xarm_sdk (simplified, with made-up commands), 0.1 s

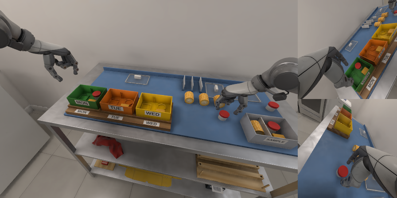R 528 -347 69, -5 -7 -100, 52 85 -9, 35, tips 13 15 134, 16 86 136, 7 47 80, -11 44 71. L 585 324 214, 0 0 -100, -82 58 0, 28, tips 14 -20 134, 16 -82 135, 7 -47 80, -11 -44 71. Base. Head 0 42. Camera 138 0 487, 74 0 -67, 0 -100 0
right.set_servo_cartesian([528.1, -347.3, 69.3, -175.1, -0.2, 148.3])
right.set_gripper_position(286)
right.move_thumb(12.8, 15.4, 134.0)
right.move_index(16.1, 85.7, 135.6)
right.move_middle(6.9, 47.3, 80.5)
right.move_ring(-10.6, 43.8, 71.1)
left.set_servo_cartesian([585.4, 324.5, 214.4, -179.8, -0.1, -125.3])
left.set_gripper_position(232)
left.move_thumb(13.6, -20.1, 133.7)
left.move_index(16.4, -82.0, 135.3)
left.move_middle(7.1, -47.1, 80.2)
left.move_ring(-10.9, -43.6, 71.1)
base.move(0.0, 0.0, 0.0)
head.move(-0.1, 41.9)

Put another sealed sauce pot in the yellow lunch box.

right.set_servo_cartesian([528.6, -346.8, 66.7, -175.1, -0.2, 148.3])
right.set_gripper_position(287)
right.move_thumb(13.0, 15.2, 133.9)
right.move_index(16.1, 85.8, 135.6)
right.move_middle(6.9, 47.3, 80.4)
right.move_ring(-10.6, 43.8, 71.2)
left.set_servo_cartesian([585.5, 324.3, 214.2, -179.8, -0.1, -125.3])
left.set_gripper_position(231)
left.move_thumb(13.9, -20.0, 133.8)
left.move_index(16.4, -81.5, 135.3)
left.move_middle(7.1, -47.2, 79.5)
left.move_ring(-10.9, -43.5, 71.2)
base.move(0.1, 0.1, 0.0)
